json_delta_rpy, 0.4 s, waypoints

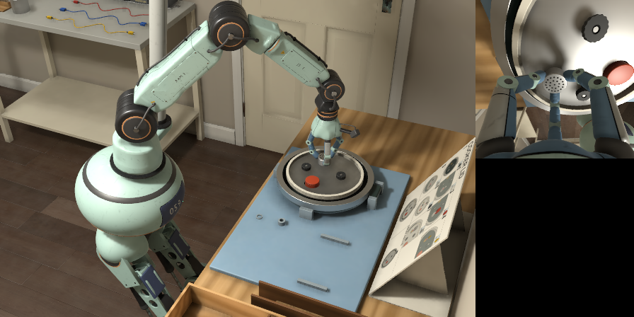R 458 263 927, 0 0 -100, -60 -80 0, 32, tips 0 -24 146, 21 12 146, -20 12 146. Base. Camera 844 -1206 2045, -34 73 -60, 92 40 -3

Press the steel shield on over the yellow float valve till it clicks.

{"arm": {"position": {"x": 0.1, "y": 0.0, "z": -10.9}, "rotation": {"roll": 0.0, "pitch": 0.1, "yaw": 0.0}, "grip": 0.12, "thumb": {"thumb_x": 0.0, "thumb_y": 27.2, "thumb_z": -14.7}, "index": {"index_x": -33.2, "index_y": -19.8, "index_z": -23.4}, "middle": {"middle_x": 33.9, "middle_y": -19.6, "middle_z": -24.2}}, "base": {"forward": -0.3, "left": -0.2, "turn_left": 0.0}}
